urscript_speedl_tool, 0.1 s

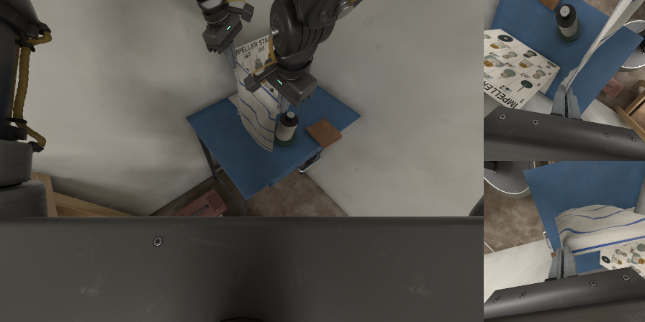R 111 319 338, 12 97 20, -60 -10 79, 2. L -27 319 532, 26 96 7, -55 21 -81, 2. Base. Head 0 62. Camera 1440, 0 88 47, 100 0 0

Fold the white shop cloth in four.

speedl(in_tool([0.000, 0.000, 0.000, 0.00, 0.00, 0.00]), a=5) # right
rq_move(248) # right
speedl(in_tool([0.000, 0.000, 0.000, 0.00, 0.00, 0.00]), a=5) # left
rq_move(255) # left
set_base([0.000, 0.000, 0.00])
set_head([0.00, 0.00])
